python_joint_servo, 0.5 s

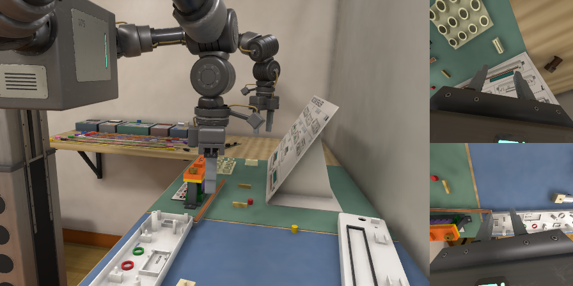R joints 108 35 -124 116 -63 4 -15, 469 -262 122, 0 0 -100, 5 -100 0, 36. L joints 102 22 -118 71 -71 18 90, 629 260 142, 0 0 -100, 76 66 0, 55. Torso joints 763. Camera 498 -831 337, -4 97 -23, 100 4 3
right.servo_j([1.888, 0.604, -2.162, 2.025, -1.098, 0.067, -0.260])
right.gripper.move(0.036)
left.servo_j([1.778, 0.380, -2.063, 1.233, -1.242, 0.314, 1.573])
left.gripper.move(0.055)
torso.move(0.763)

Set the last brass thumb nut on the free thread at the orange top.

right.servo_j([1.901, 0.815, -2.213, 1.775, -1.142, 0.136, -0.738])
left.servo_j([1.776, 0.379, -2.064, 1.231, -1.240, 0.314, 1.571])
